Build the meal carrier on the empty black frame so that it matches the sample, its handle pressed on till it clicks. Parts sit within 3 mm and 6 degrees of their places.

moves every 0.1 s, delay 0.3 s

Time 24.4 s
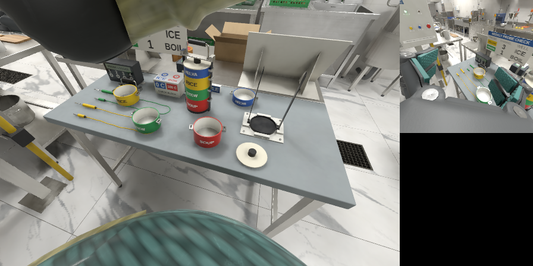C547 R444515334440524576579531552112e593471270 E537547

hold
B500500503
B500500512
B500500525
R499500500 B500500537
B500500548
R499500500 B500500557
B500500565
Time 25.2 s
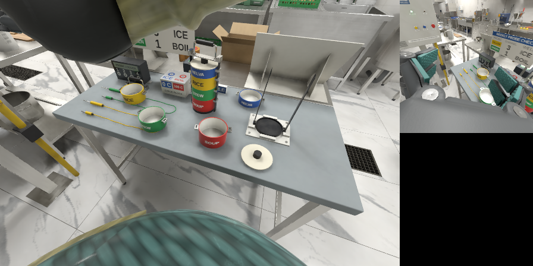C547 R444515334440524576579531552112e593471270 E537547

B500500571
R499500500 B500500576
B500500577
B500500577
B500500574
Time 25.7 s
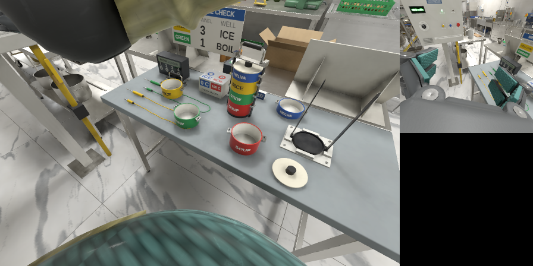C547 R443515334440524576579531552112e592471270 E537547

B500500570
B500500564
B500500555
B500500545
B500500534
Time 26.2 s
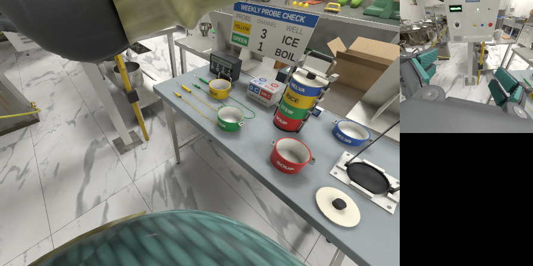C547 R443515334440524577579531552112e592471270 E537547

B500500522
R501500500
hold
hold
R500500500
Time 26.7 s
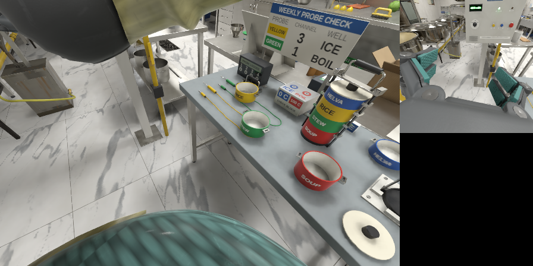C547 R444515334440524577579531552112e593471270 E537547

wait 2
E499499
E484492
E456478
E421462
E393448
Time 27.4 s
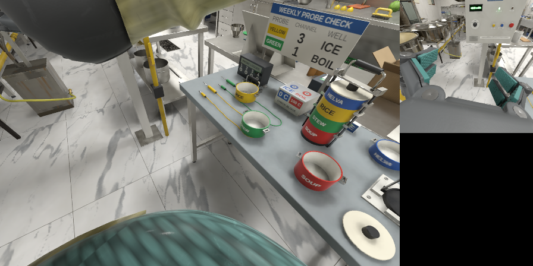C547 R443515334440524576579531553112e593471270 E537547

E379441
E382442
E404453
E439470
hold
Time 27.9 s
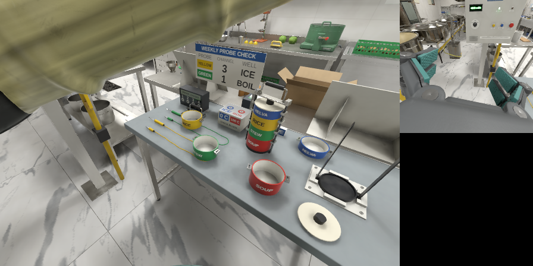C533 R403520294412524540546531583112e565476305 E510534

hold
hold
hold
hold
hold
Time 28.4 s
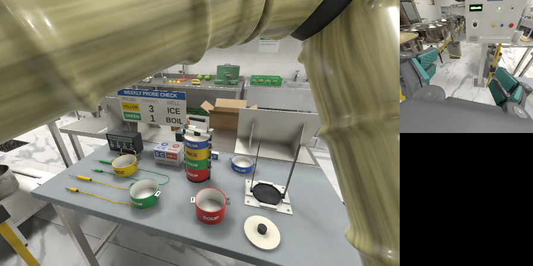C526 R389523263404524515522531593112e541479319 E494526

R507504505500502500460
R515509510500504499460
R524513516501509498460
R530516520501513498460
R532517520501516497460
R532517521501518496474
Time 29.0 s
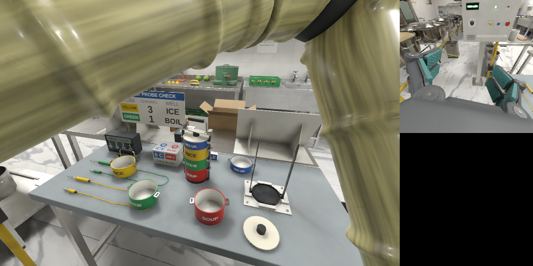C526 R395526268406525521529530591078e546478318 E494526

R531517521501518496500e511481474
R531518521501518496500
R531518521500518495500
R531518521500519495500
R532518521500519495500
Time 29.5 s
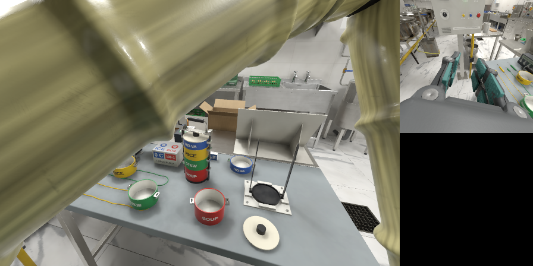C526 R412536279418530549556527578036e553471309 E494526

R532519520499518495500
R533519521499518496500
R533519522499519496500
R533519521498519495500
R533520521498518495500
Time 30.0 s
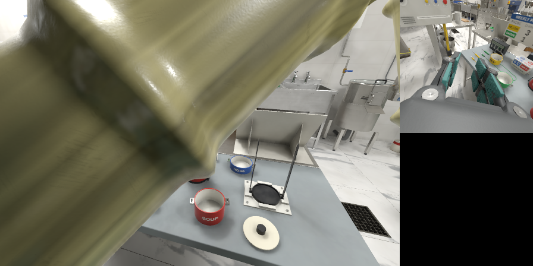C526 R430546290440536572580522555036e555465300 E494526

R534519522498518496500
R534519522497519496500e494509517
R534520521497519496500e494513524
R534521523497518496500e496508513
R534519521497518496500
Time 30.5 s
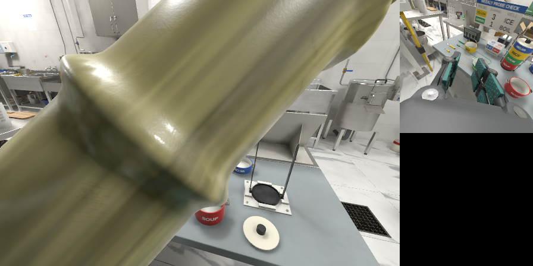C526 R448556302470543585595517525036e554465300 E494526

R535519520497519497500
R534520522496519497500
R534520522496518497500
R534519520496518498500
R534519520496519498500e503502503
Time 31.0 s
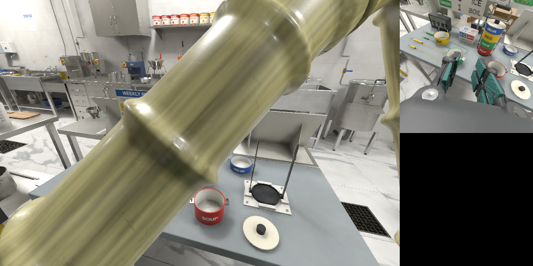C526 R467567314501550587599512492036e555468305 E494526

R534518521496519498500e503501502
R534518520496518498500
R533518520496518499500
R533518520496519499500
R532518519496519500500
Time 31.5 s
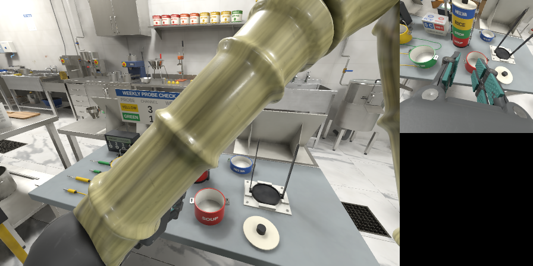C526 R486578325531555577591507459036e558471309 E494526

R531517519496518500500e514514517
R530517519496518500500e516515518
R529517517496517500500e513512514
R524515514497514500500e507504505
R519513511498511501500e504502502
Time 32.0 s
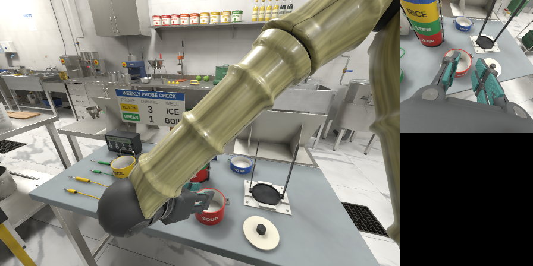C526 R504587335554560558572502430036e564477317 E494526

R513511508499508500500
R509509506499505500500
R504505503
hold
hold
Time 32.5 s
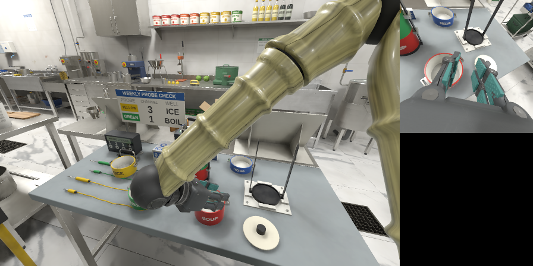C526 R514595341564563544557499418036e567480320 E494526

hold
hold
R499500500
hold
hold
hold
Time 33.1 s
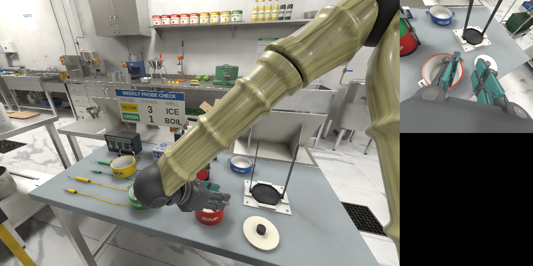C526 R513595341564563544557500418036e567480320 E494526

R502506501
R504513502
R506520504
R508524505500501500500
R508524505e498514515
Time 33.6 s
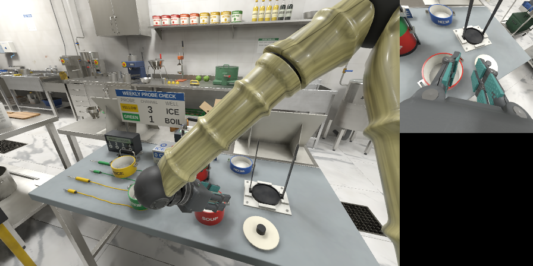C526 R514598342564563544557499418036e567481322 E494526

R507520505e500513513
R506514503e500509509
R504509502
R501505501
hold
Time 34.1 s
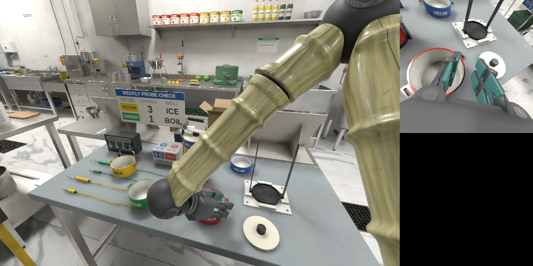C526 R518609344565563544556499417036e565487328 E494526

hold
R500499499
hold
hold
R500500500500500500464
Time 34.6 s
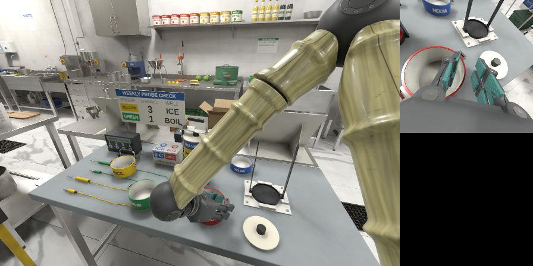C526 R519610344564563544557499418036e565488329 E494526

hold
hold
hold
hold
hold
hold
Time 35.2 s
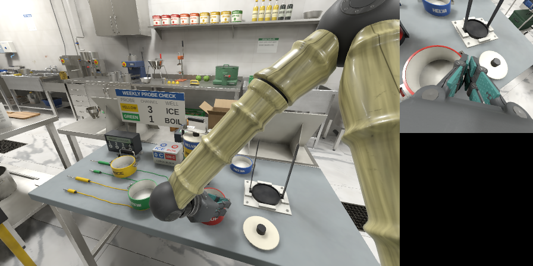C526 R519610344564563544557499418005e565488329 E494526

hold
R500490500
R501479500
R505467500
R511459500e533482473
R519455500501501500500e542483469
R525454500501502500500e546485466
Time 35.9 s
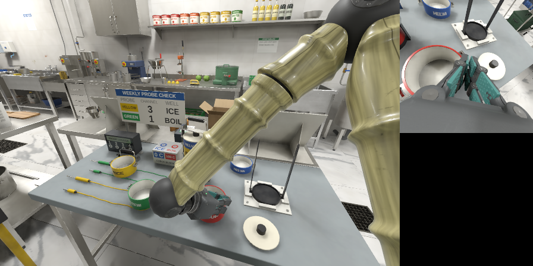C526 R519604344564563544557499418005e570483324 E494526

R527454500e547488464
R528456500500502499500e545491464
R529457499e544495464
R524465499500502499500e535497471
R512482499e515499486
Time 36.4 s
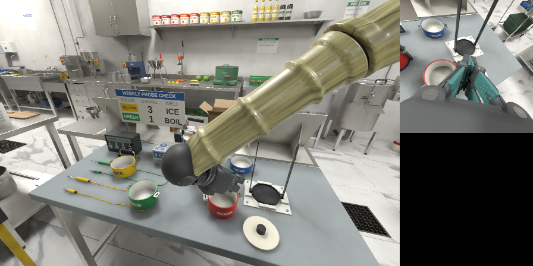C526 R531580345564563543555500417000e596476305 E494526

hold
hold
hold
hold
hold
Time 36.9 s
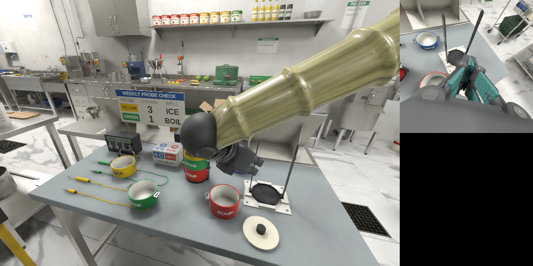C526 R539568344566563541554499416000e605476297 E494526

R496507500500500500536
R492515501
R487526502
R483533502
R482536502e468508531
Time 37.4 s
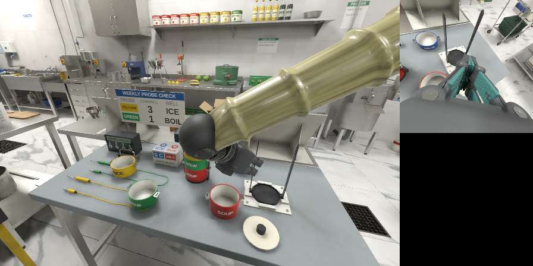C526 R538570344566563541554500416010e602476300 E494526

R483536502
R486532502
R488525501
R492517501
R496511501500500501500
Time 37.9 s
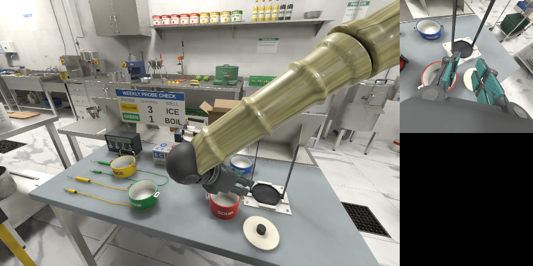C526 R529590345566563541553499415036e585479315 E494526

R498505500
hold
R500500500500500500500
hold
R500500500
